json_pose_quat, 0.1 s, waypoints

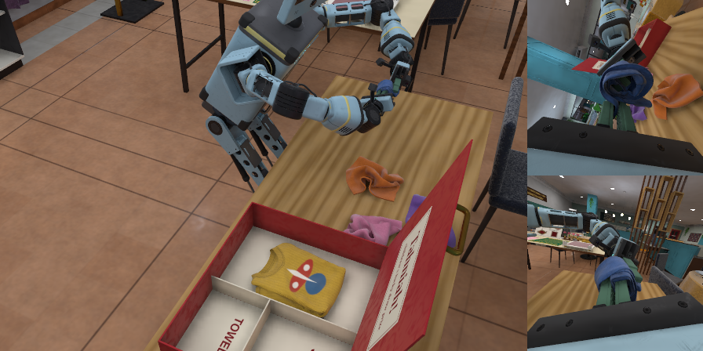R 518 -62 1069, 3 100 0, 92 -3 40, 4. L 552 -47 1062, 13 -99 -3, -19 0 -98, 8. Base. Camera 785 -1650 2056, -32 67 -67, 90 43 0
{"right": {"position": [0.518, -0.062, 1.069], "rotation": [0.380, -0.394, -0.585, -0.598], "gripper": 0.004}, "left": {"position": [0.552, -0.047, 1.062], "rotation": [0.020, 0.116, -0.708, 0.696], "gripper": 0.008}, "base": [0.000, 0.000, 0.000]}

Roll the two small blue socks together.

{"right": {"position": [0.519, -0.062, 1.069], "gripper": 0.000}, "left": {"position": [0.552, -0.047, 1.063], "rotation": [0.015, 0.111, -0.707, 0.698], "gripper": 0.014}}
